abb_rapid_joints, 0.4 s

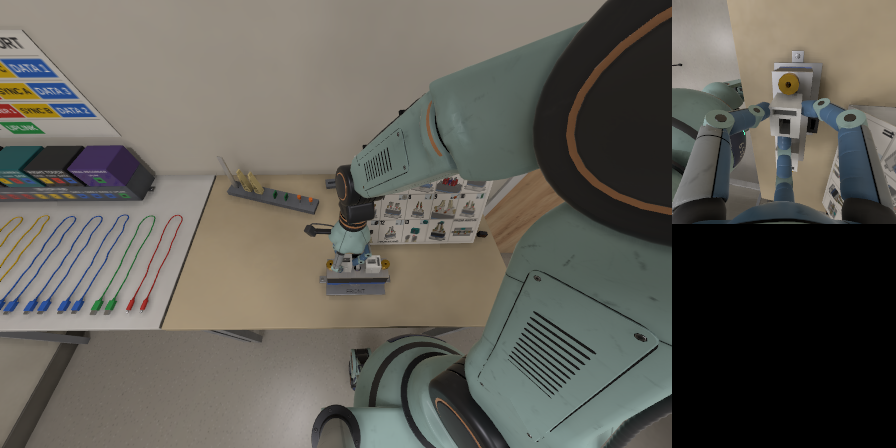R joints -28 12 130 11 41 49, 269 187 151, -19 8 -98, 85 -49 -20, 35, tips 0 -23 146, 24 14 146, -21 13 145. Torso joints 318. Base. Head 0 58. Camera 37 210 705, 53 0 -85, 0 -100 0
MoveAbsJ [-27.6,12.5,130.2,11.0,41.3,49.1], vmax, fine, tool0;
g_MoveTo 35.1;
Set_thumb [0.0,-23.5,146.4];
Set_index [24.4,14.5,146.1];
Set_middle [-21.2,12.9,145.5];
Set_torso [317.8];
Set_base [0.0,0.0,0.0];
Set_head [-0.1,58.0];

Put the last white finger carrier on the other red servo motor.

MoveAbsJ [-30.2,12.3,130.9,5.6,39.3,55.8], vmax, fine, tool0;
g_MoveTo 20.4;
Set_thumb [0.5,-12.1,142.0];
Set_index [10.6,3.6,139.3];
Set_middle [-12.3,7.3,142.3];
